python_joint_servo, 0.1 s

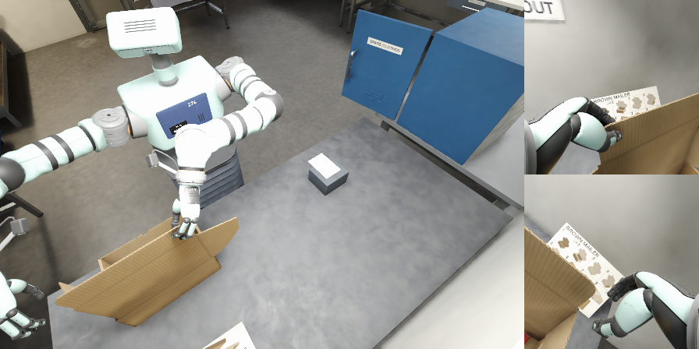R joints 87 89 -57 74 119 -92 41, 543 -481 402, 1 5 -100, 100 -10 0, 42, tips 13 14 105, 17 68 105, 4 69 105. L joints 104 18 -59 71 84 -73 115, 542 -198 395, 0 -67 -75, -100 0 1, 0, tips 13 -36 102, 17 -46 104, 3 -46 104. Torso joints 294. Base. Camera 884 -138 925, -54 28 -79, 54 84 -7
right.servo_j([1.525, 1.551, -0.994, 1.284, 2.086, -1.600, 0.717])
right.gripper.move(0.042)
right.move_thumb(0.013, 0.014, 0.105)
right.move_index(0.017, 0.068, 0.105)
right.move_middle(0.004, 0.069, 0.105)
left.servo_j([1.810, 0.322, -1.027, 1.248, 1.460, -1.275, 2.007])
left.gripper.move(0.000)
left.move_thumb(0.013, -0.036, 0.102)
left.move_index(0.017, -0.046, 0.104)
left.move_middle(0.003, -0.046, 0.104)
torso.move(0.294)
base.move(0.000, 0.000, 0.000)

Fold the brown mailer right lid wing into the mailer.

right.servo_j([1.541, 1.524, -0.993, 1.316, 2.071, -1.612, 0.740])
right.gripper.move(0.031)
right.move_thumb(0.013, 0.018, 0.104)
right.move_index(0.017, 0.064, 0.105)
right.move_middle(0.004, 0.066, 0.105)
left.servo_j([1.810, 0.321, -1.027, 1.247, 1.460, -1.274, 2.005])
left.move_thumb(0.015, -0.057, 0.092)
left.move_index(0.017, -0.028, 0.095)
left.move_middle(0.003, -0.042, 0.102)
